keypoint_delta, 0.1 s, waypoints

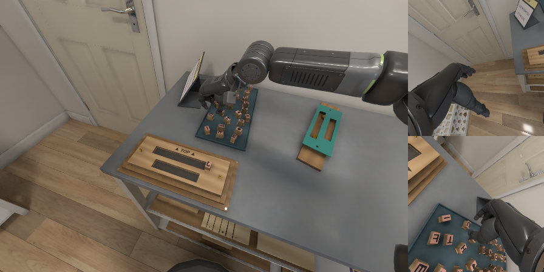R 44 350 434, 9 98 19, -89 0 47, 17, tips 15 24 124, 15 69 126, 7 44 73, -10 40 66, -22 39 60. L -380 127 113, 0 100 0, 20 0 -98, 96, tips 15 12 123, 21 -106 124, 4 -106 125, -13 -107 122, -28 -104 102. Base. Head -12 35. Camera 404, 4 75 66, 100 -5 0

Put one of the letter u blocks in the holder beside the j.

R498518501506499499498499503t500499500i500500500m500500500r500500500l500500499 L501500500 B501500500 E501499
